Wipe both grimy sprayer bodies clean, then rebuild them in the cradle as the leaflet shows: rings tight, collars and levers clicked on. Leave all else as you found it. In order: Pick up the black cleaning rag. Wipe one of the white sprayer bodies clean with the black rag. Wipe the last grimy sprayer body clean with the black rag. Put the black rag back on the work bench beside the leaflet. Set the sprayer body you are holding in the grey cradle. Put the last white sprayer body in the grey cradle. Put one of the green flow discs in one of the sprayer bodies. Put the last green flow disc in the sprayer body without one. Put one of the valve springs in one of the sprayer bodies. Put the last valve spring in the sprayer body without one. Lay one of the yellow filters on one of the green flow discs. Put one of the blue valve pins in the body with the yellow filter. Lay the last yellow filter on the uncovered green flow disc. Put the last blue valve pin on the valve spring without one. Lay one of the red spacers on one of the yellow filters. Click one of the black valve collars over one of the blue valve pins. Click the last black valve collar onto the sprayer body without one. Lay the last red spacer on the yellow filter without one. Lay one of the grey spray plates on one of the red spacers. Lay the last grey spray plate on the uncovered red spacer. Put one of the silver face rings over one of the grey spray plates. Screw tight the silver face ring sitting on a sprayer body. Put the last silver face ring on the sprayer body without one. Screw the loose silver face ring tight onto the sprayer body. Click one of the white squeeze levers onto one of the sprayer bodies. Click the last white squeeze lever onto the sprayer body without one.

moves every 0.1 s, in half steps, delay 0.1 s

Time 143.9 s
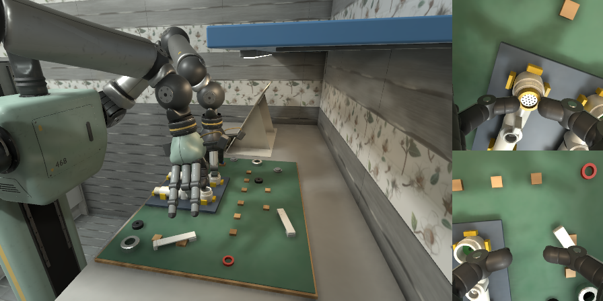C521 R486574371519598489480493402029t500476629i523599632m500522631r477603629e426485322 L490582415500600500507500400016t500519629i523413641m500485631r477418643e456487479

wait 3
L497498501
hold
hold
Lt500497499i500496498m500504498
Lt500499500i500499499m500501500
Lt500501500i500501500m500499500
Li500502501
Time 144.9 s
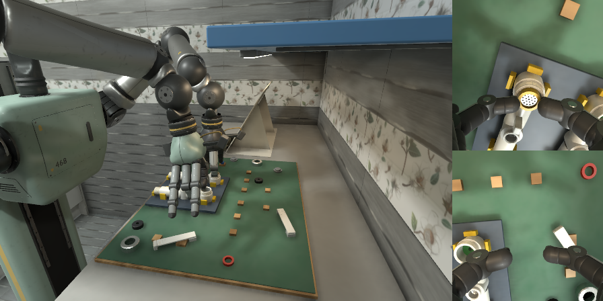C521 R486574371519598489480493402029t500476629i523599632m500522631r477603629e426485322 L490582415500600500507500400016t500519629i523413641m500485631r477418643e455487479

Lt500502500i500503502m500498500
Lt500504500i500496498m500495500r500492495
Li500488492m500495500r500487492
Lt500502500i500486490r500487491
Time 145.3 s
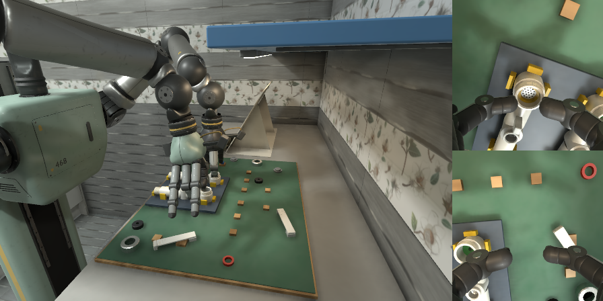C521 R486574371519598489480493402029t500476629i523599632m500522631r477603629e426485322 L490582415500600500507500400023t500522629i523410639m500481631r477411639e455487479

Li500491493r500489492
Li500493494r500491493
Lr500494496
Li500497497r500496497
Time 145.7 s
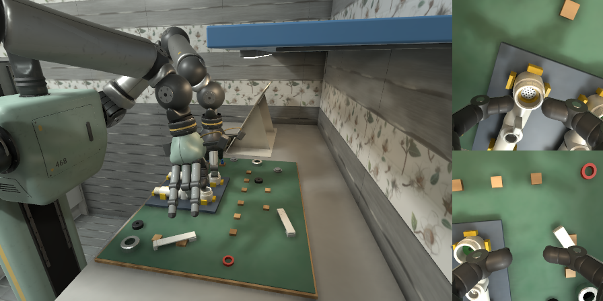C521 R486574371519598489480493402029t500476629i523599632m500522631r477603629e426485322 L490582415500600500507500400025t500523629i523399631m500479631r477399630e455487479

hold
hold
L500488515500502500500t500496500m500504500
L503478536500508500500t500498499m500502499
L507490574500514500500t500497499i500505504m500505498r500503503
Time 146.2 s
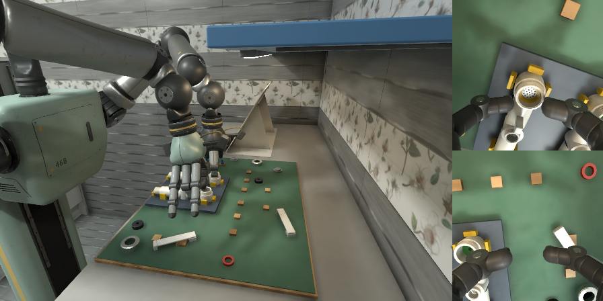C521 R486574371519598489480493402029t500476629i523599632m500522631r477603629e426485322 L490581416500600500506500400024t500522629i523398629m500480631r477398629e455487480

L508510607500520500500t500498500i500499500m500502500r500500499
L512516624500524500500t500500499i500499500m500501500r500500499e486526593
L511516621502524501500t500498499i500502502m500504499r500502502
L508514603502520501500t500499500i500499499m500500501r500498499
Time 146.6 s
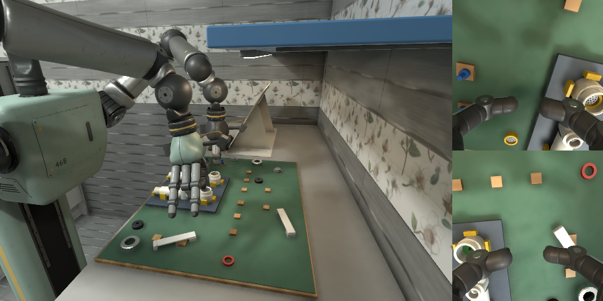C521 R486573371519598489480493402029t500476629i523599632m500522631r477603629e426485322 L493582440500600499490499401019t500520628i523397629m500483630r477399630e450490502

L505508573502514501500t500499500i500500499m500502499r500500501
L502504538t500499501i500496496m500499501r500499499
L500500511
Li500498498
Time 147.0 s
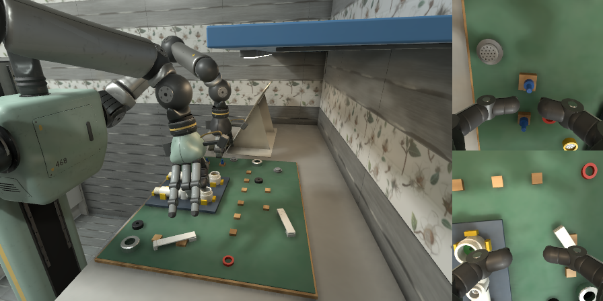C521 R486573371519598489480493402029t500476629i523599632m500522631r477603629e426485322 L494584453500600500481499402016t500519628i523401632m500485630r477398630e447492508

hold
Lm500499500
hold
L497498497i500498498
hold
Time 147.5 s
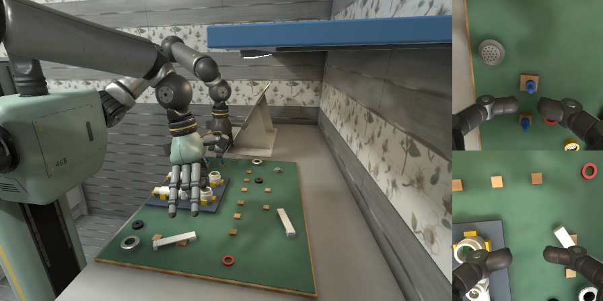C521 R486574371519598489480493402029t500476629i523599632m500522631r477603629e426485322 L494584454500600500481500402017t500518629i523403634m500484630r477398629e447492508

L499498497
hold
hold
hold
L499514497
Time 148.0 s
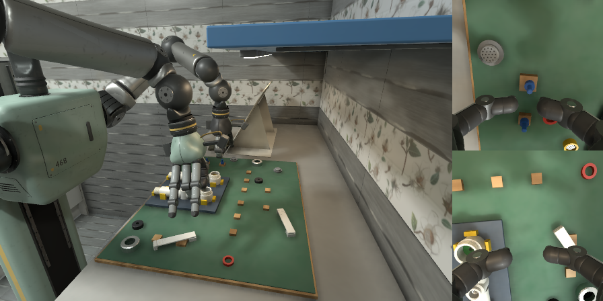C521 R486574371519598489480493402029t500476629i523599632m500522631r477603629e426485322 L495584453500600500481500402017t500518629i523404635m500483630r477398629e447492508

L499530497
L499532497
L498524499
L496510498e507514503
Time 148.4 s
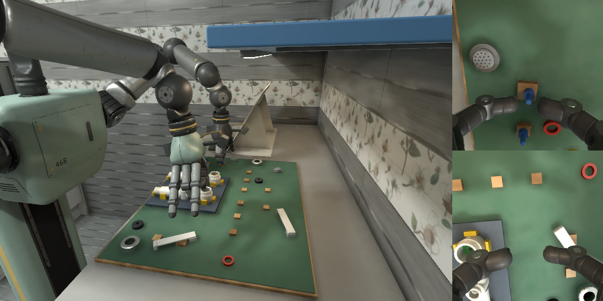C521 R486574371519598489480493402029t500476629i523599632m500522631r477603629e426485322 L495589453500600500481500402017t500518629i523404635m500483630r477398629e449494508

hold
L498498499
R498498499
hold
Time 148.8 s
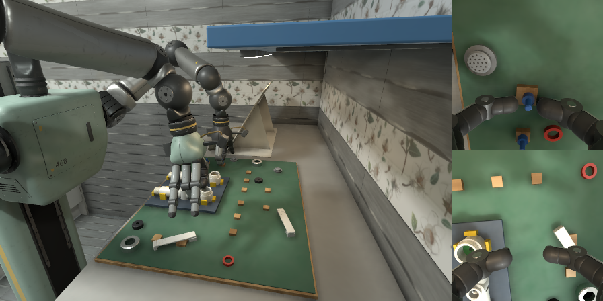C521 R486573371519598489480493402029t500476629i523599632m500522631r477603629e426485322 L495591453500600500481500402017t500518629i523404635m500483630r477398629e450496508

hold
Lt500496500i500493494m500503500
Lt500495500m500505500
Lt500495500
Lt500496500m500505500
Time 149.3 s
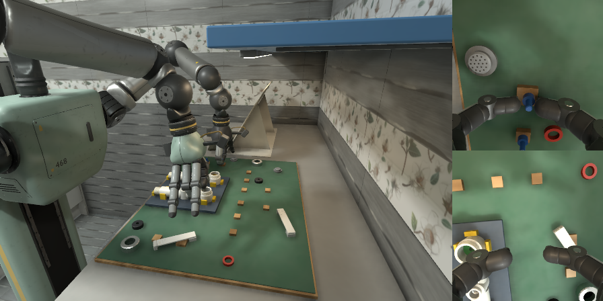C521 R486573371519598489480493402029t500476629i523599632m500522631r477603629e426485322 L495591453500600500481500402009t500514629i523400632m500487631r477398629e450496508

Lt500497500m500505500
Lt500497500m500505500
Lt500500499m500502499r500501501
Lt500498497i500501501m500505496r500505504
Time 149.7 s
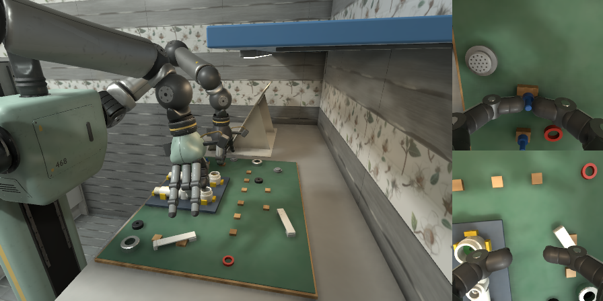C521 R486573371519598489480493402029t500476629i523599632m500522631r477603629e426485322 L495591453500600500481500402006t500513630i523399631m500489632r477398629e450496508

Li500505504r500506505
Lt500496498i500506505m500506497r500506505
Li500506505r500506505
Li500505504r500506505
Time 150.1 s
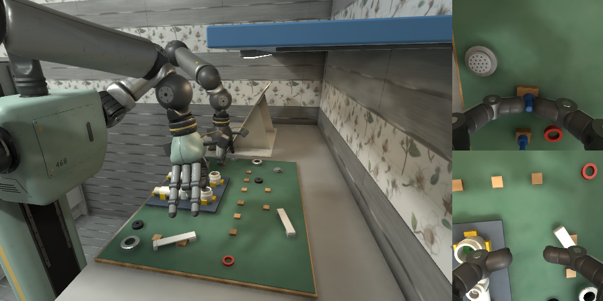C521 R486574371519598489480493402029t500476629i523599632m500522631r477603629e426485322 L495591453500600500481500402006t500513629i523405635m500490631r477404635e450496508

Lr500507505
L498488499r500504502
L496470498
L487460479r500502501
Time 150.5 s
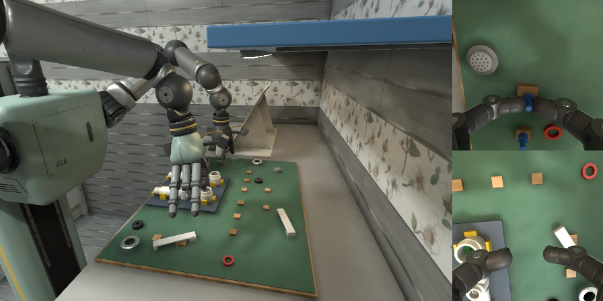C521 R486574371519598489480493402029t500476629i523599632m500522631r477603629e426485322 L495589453500600500481500402006t500513629i523408638m500489631r477411639e450496508

L469458444r500506503
L455466419
L449478408
L446486405i500501500r500503502e515480443
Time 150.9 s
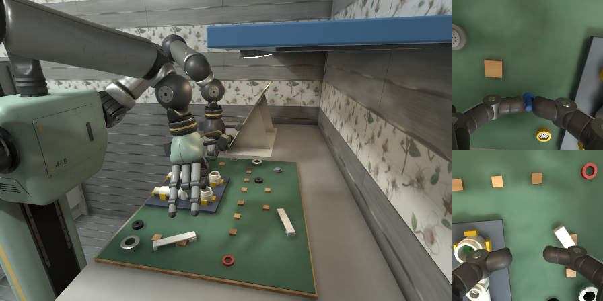C521 R486573371519598489480493402029t500476629i523599632m500522631r477603629e426485322 L486581438500600501481501402006t500513629i523408638m500489631r477416642e450490500

L446486405498500499500e512480440
L450488415e512484444
L461490432i500504503
L475494460i500506504
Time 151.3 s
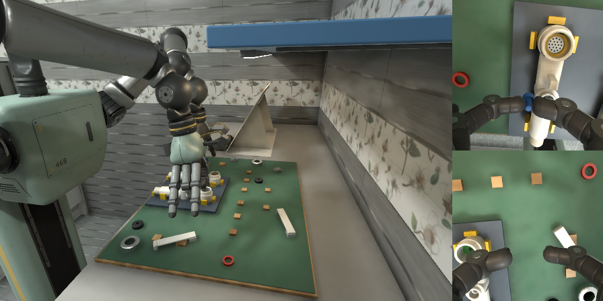C521 R486573371519598489480493402029t500476629i523599632m500522631r477603629e426485322 L477579421501600501481501402006t500513629i523410638m500489631r477418643e452487490

L488498482i500505503
Li500500499
Li500500499
Li500502501
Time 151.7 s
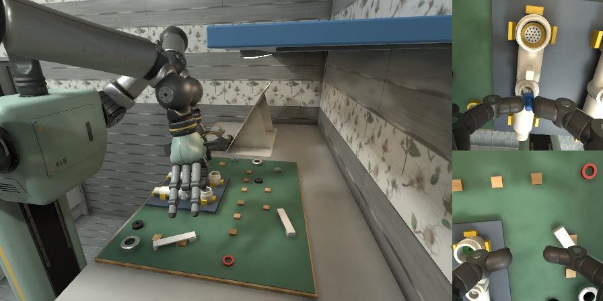C521 R486574371519598489480493402029t500476629i523599632m500522631r477603629e426485322 L475579418500600500481500402006t500513629i523414641m500489631r477418643e453486487

Li500504502
hold
hold
L499498502
hold
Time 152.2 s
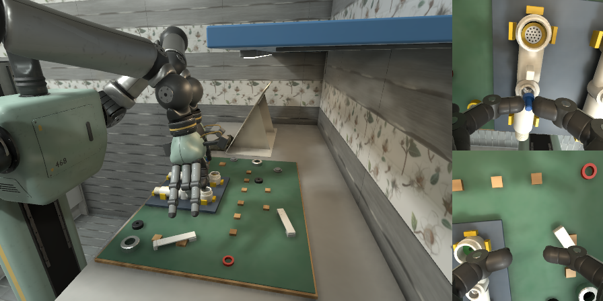C521 R486574371519598489480493402029t500476629i523599632m500522631r477603629e426485322 L475579418500600500481500402006t500513629i523418643m500489631r477418643e453486487

hold
hold
L498504499
L497508501
L497508501
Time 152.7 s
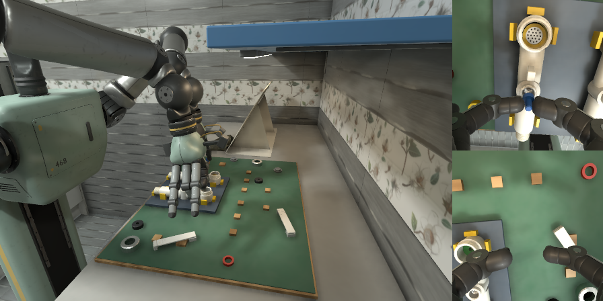C521 R486573371519598489480493402029t500476629i523599632m500522631r477603629e426485322 L475579418500600500481500402006t500513629i523418643m500489631r477418643e453487487

L498506499
L498504499
L498504499
L498504499
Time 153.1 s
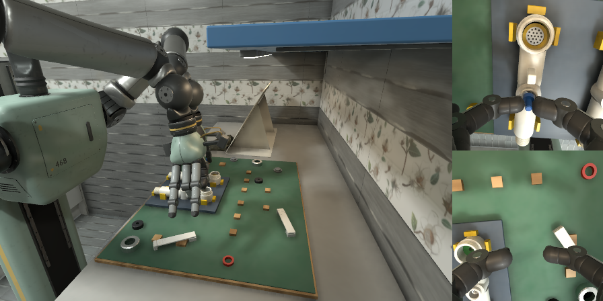C521 R486574371519598489480493402029t500476629i523599632m500522631r477603629e426485322 L475581418500600500481500402006t500513629i523418643m500489631r477418643e454487487

L497504501
hold
L498500499
hold
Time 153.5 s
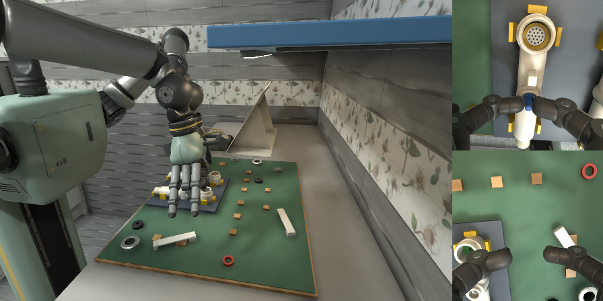C521 R486574371519598489480493402029t500476629i523599632m500522631r477603629e426485322 L475582418500600500481500402006t500513629i523418643m500489631r477418643e454488487

hold
Lt500497498m500505497
Lt500499499m500502499
Lt500501500m500499500
hold
Lt500502500m500498500
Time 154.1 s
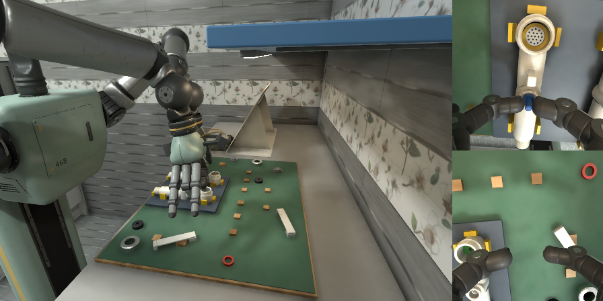C521 R486574371519598489480493402029t500476629i523599632m500522631r477603629e426485322 L475582418500600500481500402007t500514629i523418643m500489631r477418643e454488487

Lt500503500i500492496m500496500r500492496
Lt500503500i500486492m500496500r500486492
Li500485490r500485490
Li500490492r500490492
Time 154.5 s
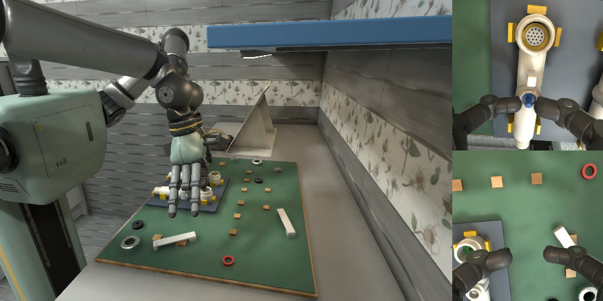C521 R486574371519598489480493402029t500476629i523599632m500522631r477603629e426485322 L475582418500600500481500402013t500516629i523407637m500486631r477408638e454488487

Lr500493494
Li500497497
hold
hold
R490500530508516501500e500492522 L498478504501500498500t500501500i500495496m500499500r500496496
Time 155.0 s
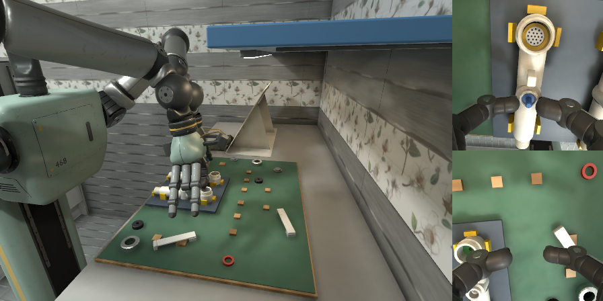C521 R486574371519598489480493402029t500476629i523599632m500522631r477603629e426485322 L475582418500600500481500402014t500517629i523405636m500485631r477402633e454488487

R478504564516532504500e508494533 L505460513500500496500
R471504587519542508500e522508535 L526464547501500492500r500497498
R467508601522550509500 L547478582503500486500i500496497r500495496
R468510606521552511500 L557490599502500484500i500496496r500496496
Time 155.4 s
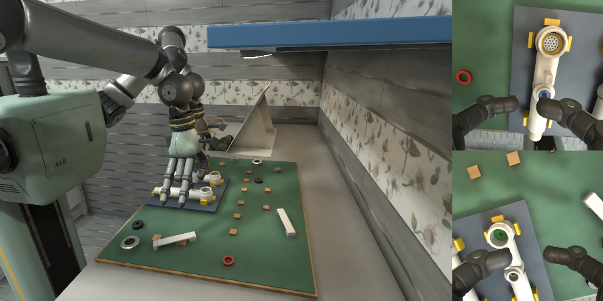C521 R481575386514599496456503410029t500476629i523599632m500522631r477603629e427484328 L479576425505600501481502402016t500518629i523402633m500484631r477401633e450485491

R468508606521552513500 L560494602502500484500i500496496r500497497e473510567
R468506604520552515500 L559494600502500486500r500498498e473512560
R465508602519554516500 L556492596504498484500r500497498
R465508602518554518500 L545494581503498486500
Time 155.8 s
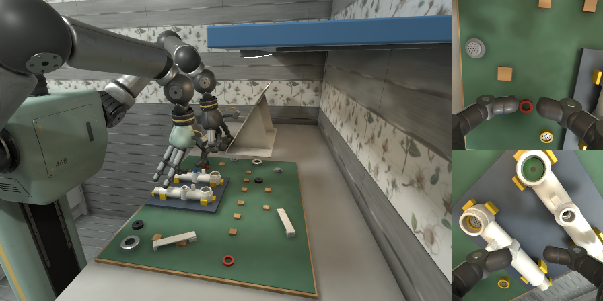C521 R474577410504600508424508436029t500476629i523599632m500522631r477603629e435490337 L493574447516599501482504402016t500518629i523398629m500484631r477400632e444488506

R467510603517554518500 L532496559504500491500
R469512597516554519500 L517496528
R470518594515552521500 L504496506501500498500r500499499
R479532563511542520500
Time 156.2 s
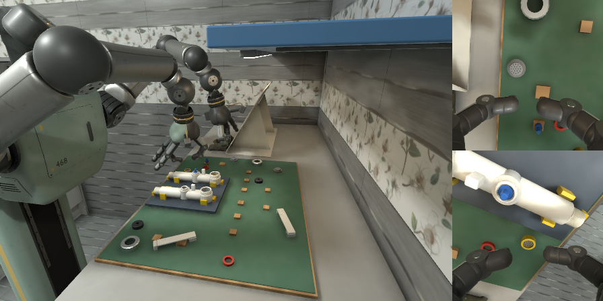C521 R466580435494598521403499477029t500476629i523599632m500522631r477603629e444502349 L500574458522598503482507402016t500518629i523398629m500484631r477398630e441491514

R487542531507530514500
R494528510504514506500
R497508501502504501500
hold
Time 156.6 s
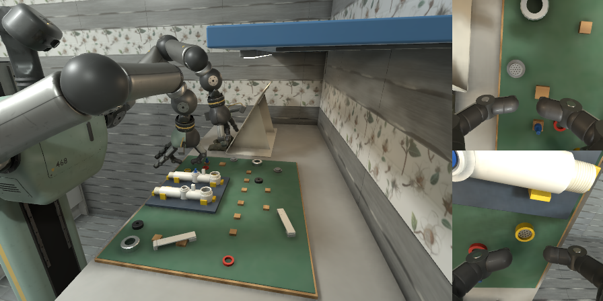C521 R465586440491596525401493491029t500476629i523599632m500522631r477603629e447509351 L500574458522598503482507402016t500518629i523398629m500484631r477397629e441491514

hold
R498516499
R496532500
R496532500
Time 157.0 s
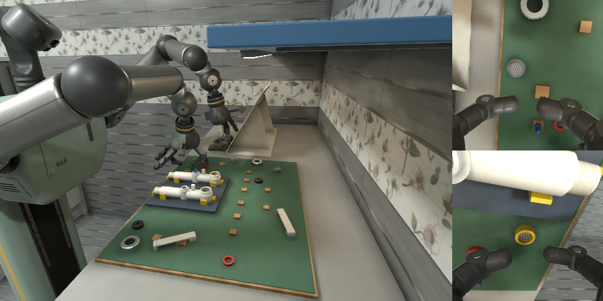C521 R464589440491596525401493491029t500476629i523599632m500522631r477603629e448510350 L500574458522598503482507402016t500518629i523398629m500484631r477397629e441491514

R497524501
R497512501
hold
hold
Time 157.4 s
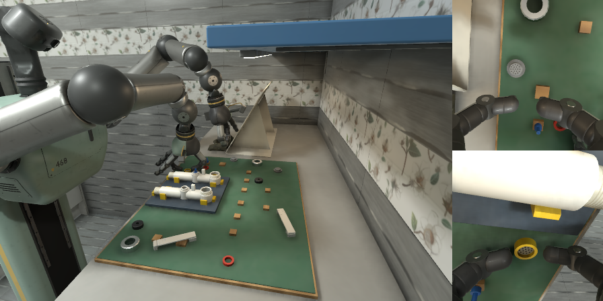C521 R464593441491596525401493491029t500476629i523599632m500522631r477603629e449513351 L500574458522598503482507402016t500518629i523398629m500484631r477397629e441491514

Rt500503500i500503497m500498500
Rt500506500m500495500
Rm500495500
Rm500495500
Rt500503500m500495500
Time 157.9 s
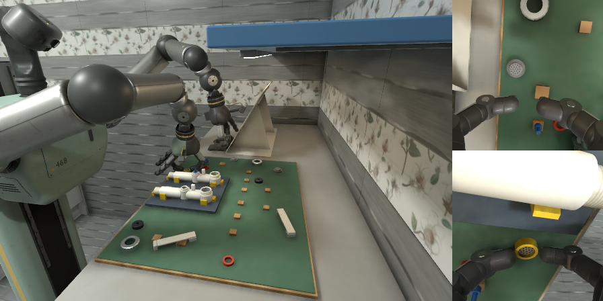C521 R464593441491596525401493491019t500481629i523598633m500518631r477603629e449513351 L500574458522598503482507402016t500518629i523398629m500484631r477397629e441491514

Ri500504496m500495500
Rt500498500m500499500
Rt500500499i500503497m500497498r500498501
Rt500502498i500499500m500495497r500495504
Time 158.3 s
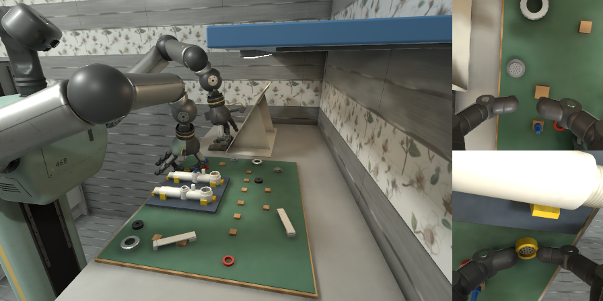C521 R464593441491596525401493491017t500481629i523598633m500516631r477603629e449513351 L500574458522598503482507402016t500518629i523398629m500484631r477397629e441491514

Rt500503498i500497502m500494497r500494505
Ri500497502r500494505
Ri500499501r500494505
Ri500501500r500493505
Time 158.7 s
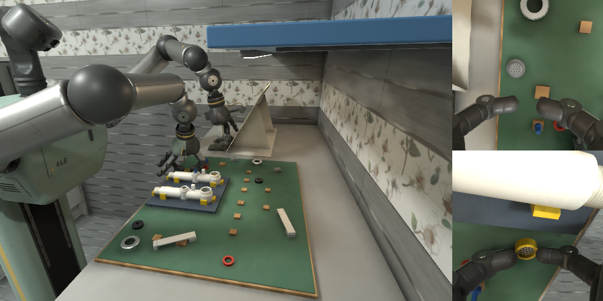C521 R464593441491596525401493491017t500481629i523591639m500515631r477596634e449513351 L500574458522598503482507402016t500518629i523398629m500484631r477397629e441491514

R497496497i500501499r500493504 L496498498500496500500
R498476495500496500500r500493504 L490502498495478502500
R502448490500492500500i500498501r500493504e486464498 L482506497490456504500
R511424474500484500500i500496502r500494503 L476508496487440505500
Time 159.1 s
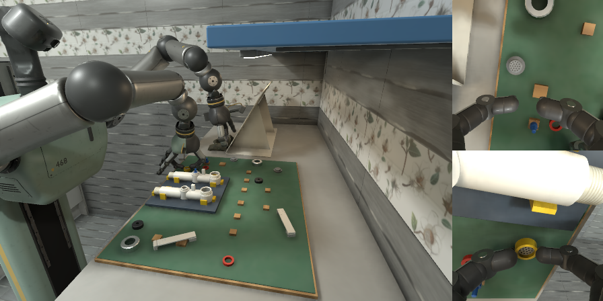C521 R465588440490596525401493488017t500481629i523591639m500515631r477587640e447509350 L498575457519598502500502400016t500518629i523398629m500484631r477397629e441492514

R517414453500474500500 L471510497487430505500e506508502
R530438421498470499500i500496502 L469514496487422505500e506508502
R542478398498472499500i500495503r500499501 L470512494488424508500e507512505
R548496388500472500500 L472512495488424508500e507514505
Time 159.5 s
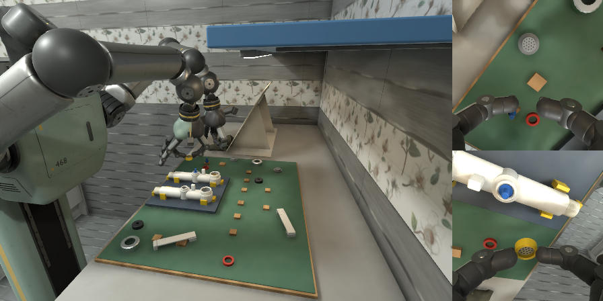C521 R471576424486597521406493468017t500481629i523586641m500515631r477583642e442499342 L492578457513599502553495416016t500518629i523397629m500484631r477397629e442494516

R551500387500472500500 L471512497491424507500e506512507
R548500388500472500500 L468512498493422508500e507512505
R543500394500474500500 L469512496493422508500e507514503
R532514416500478500500 L472512495494424509500e501500498
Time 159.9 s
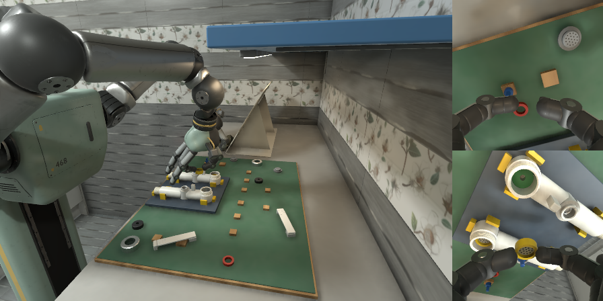C521 R482576399481596519414493449017t500481629i523583643m500515631r477582643e439496334 L485581456506600501592495460016t500518629i523397629m500484631r477397629e443497517

R524526441500484500500 L471512497494426509500e497492497
R509520471500492500500 L473510498497442507500e500498500
L477510499498458506500
L486504498499480502500
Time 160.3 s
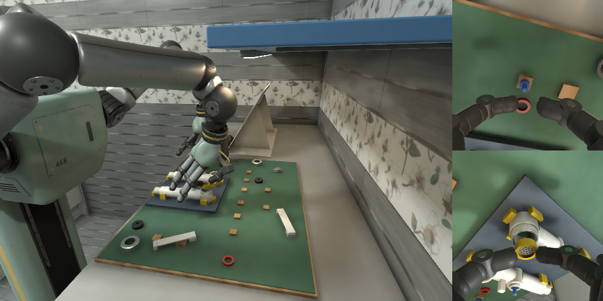C521 R486580391479596518418493443017t500481629i523583643m500515631r477582643e439497332 L480584456500600500600500504016t500518629i523397629m500484631r477397629e442496518

R497498501 L494500498500494500500
hold
hold
hold
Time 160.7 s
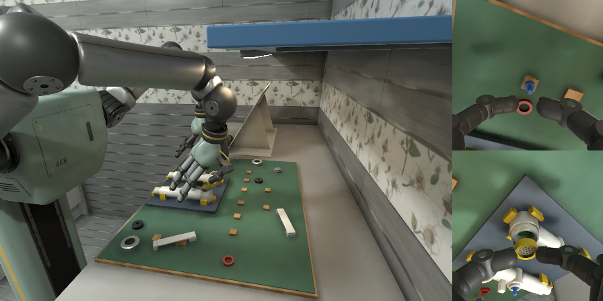C521 R486580391480596518418493443017t500481629i523583643m500515631r477582643e439497333 L480584456500600500600500507016t500518629i523397629m500484631r477397629e442497518

hold
R496504498 L497514501
R496510498 L499530502
R498510499 L500530500
R498506499 L498524499
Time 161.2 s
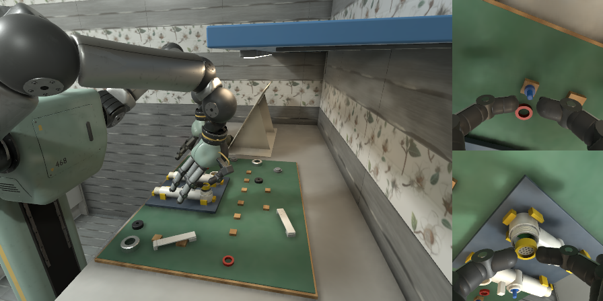C521 R486581391480596518418493443017t500481629i523583643m500515631r477582643e440498332 L480588456500600500600500507016t500518629i523397629m500484631r477397629e444499519

R496504498
R496504498 L496502498
R496504498
R499504497
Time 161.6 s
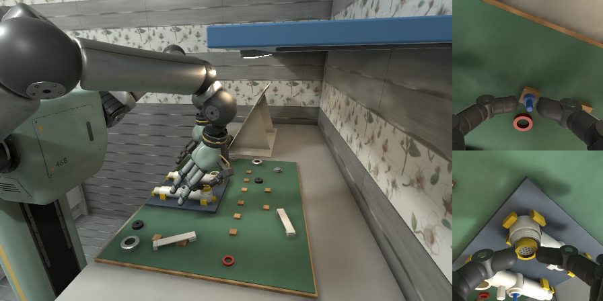C521 R486582392480596518418493443017t500481629i523583643m500515631r477582643e440499332 L480591456500600500600500507016t500518629i523397629m500484631r477397629e445500519

R499502497
hold
R496500498
hold
hold
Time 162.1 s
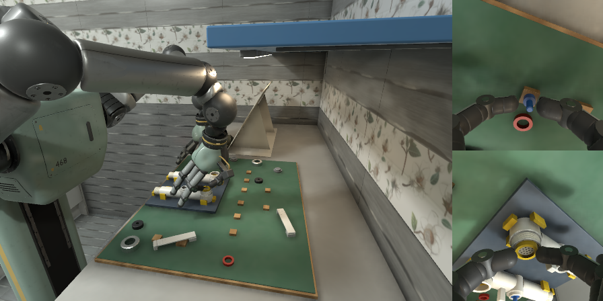C521 R486583391480596518418493443017t500481629i523583643m500515631r477582643e440499332 L480591456500600500600500507016t500518629i523397629m500484631r477397629e445500519

hold
Rt500502499m500497499 Lt500496500m500504500
Rt500500501m500499500 Lt500495500m500506500
Rt500499500m500501500
Lt500496500m500506500
Rt500498500m500502500 Lt500496500m500506499
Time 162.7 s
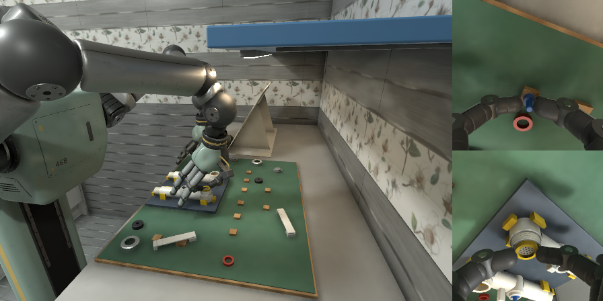C521 R486583391480596518418493443017t500481629i523583643m500516631r477582643e440499332 L480591456500600500600500507007t500514629i523397629m500489631r477397629e445500519

Rt500497500m500502500 Lt500500499m500502498
Rt500495500m500504500 Lt500498497i500503503m500505496r500504504
Rt500495501 Li500506505m500505496r500506505
Rt500495501 Lt500496497i500506505m500506497r500506505
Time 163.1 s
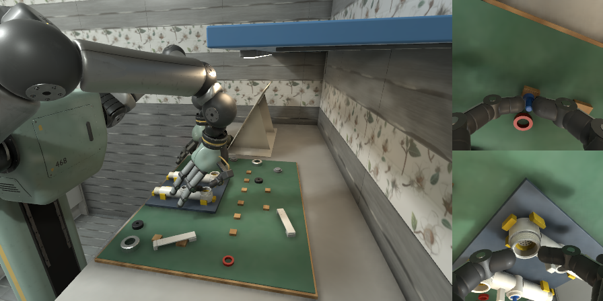C521 R486583391480596518418493443021t500479628i523583643m500518631r477582643e440499332 L480591456500600500600500507006t500514629i523398629m500490631r477398630e445500519

Rt500499501i500507496m500502500r500508496 Lt500496498i500506505r500506505
Rt500501500i500513492r500513492 Li500506505r500506505
Ri500513491r500513491 Li500507505r500507505
Ri500511492r500510492 Li500507505r500504503
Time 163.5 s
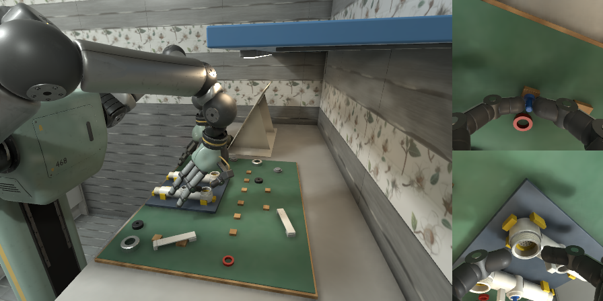C521 R486583391480596517418493443027t500476629i523589640m500521631r477589640e440499332 L480591456500600500600500507006t500514629i523405635m500490631r477405636e445500519

Rt500501500i500509493r500509493
Li500505503r500501501
R496490494499496497500t500497500m500504500r500504497 L498486499502498501500i500503502r500501500
R495476485499490493500i500501499 L498466499502496501500
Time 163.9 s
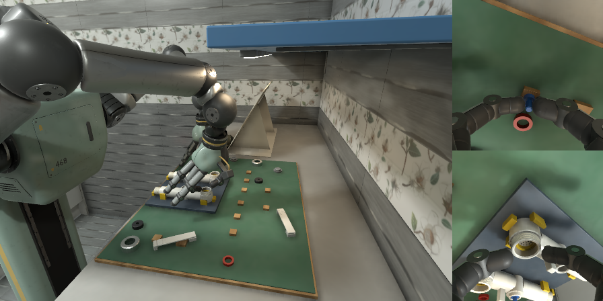C521 R486583391480596517419493442027t500477629i523602630m500521631r477602630e440498332 L480591456500600500600500507006t500514629i523413641m500490631r477409639e444499518

R490470461495478485500m500503500 L495442485500486500500
R482476428491462475500 L492422462500470500500e491460470
R478482405487450469500i500502498 L487432430501462498500e504454448
R477484398484448470500 L482468402501464498500e527466429
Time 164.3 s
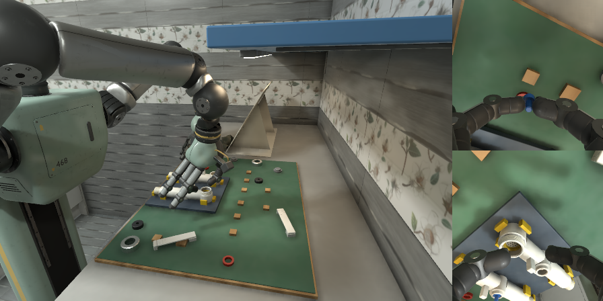C521 R484578380491599509433501426033t500474629i523601631m500524631r477602629e430490323 L479577451500600500597500523006t500514629i523413641m500490631r477414642e443492512

R481484399480448470500 L481492387500466500500e541478415
R481486404476448473500 L482500385499466502500e541486409
R482486413477452478500 L481500382497464501500e539488404
R483488430483466484500 L480500386498466499500e533492403
